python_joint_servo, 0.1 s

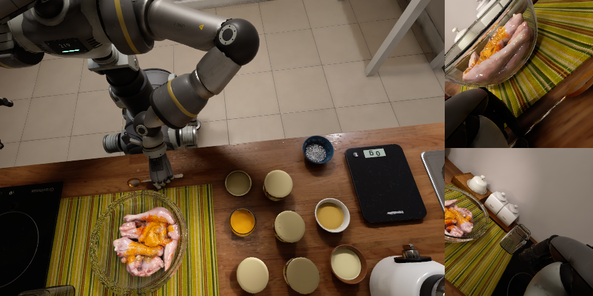R joints 140 36 -78 124 -88 100 -92, 471 -50 325, 0 0 -100, 100 0 0, 81, tips 13 -10 103, 18 89 104, 3 90 105, -11 90 102, -24 88 86. L joints -50 127 41 134 35 -61 103, 525 193 3, 1 0 -100, -100 -4 -1, 0, tips 15 -29 90, 16 -46 91, 5 -37 57, -8 -33 51, -18 -33 47. Torso joints 209. Camera 756 415 750, -39 -4 -92, 8 99 -7
right.servo_j([2.438, 0.621, -1.368, 2.162, -1.528, 1.737, -1.601])
right.gripper.move(0.081)
right.move_thumb(0.013, -0.010, 0.103)
right.move_index(0.018, 0.089, 0.104)
right.move_middle(0.003, 0.090, 0.105)
right.move_ring(-0.011, 0.090, 0.102)
right.move_little(-0.024, 0.088, 0.086)
left.servo_j([-0.874, 2.208, 0.724, 2.341, 0.612, -1.062, 1.795])
left.gripper.move(0.000)
left.move_thumb(0.015, -0.029, 0.090)
left.move_index(0.016, -0.046, 0.091)
left.move_middle(0.005, -0.037, 0.057)
left.move_ring(-0.008, -0.033, 0.051)
left.move_little(-0.018, -0.033, 0.047)
torso.move(0.209)

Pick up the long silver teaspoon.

left.servo_j([-0.844, 2.202, 0.726, 2.351, 0.645, -1.064, 1.777])
left.move_thumb(0.015, -0.033, 0.088)
left.move_index(0.017, -0.043, 0.089)
left.move_middle(0.005, -0.037, 0.055)
left.move_ring(-0.008, -0.034, 0.050)
left.move_little(-0.018, -0.033, 0.045)
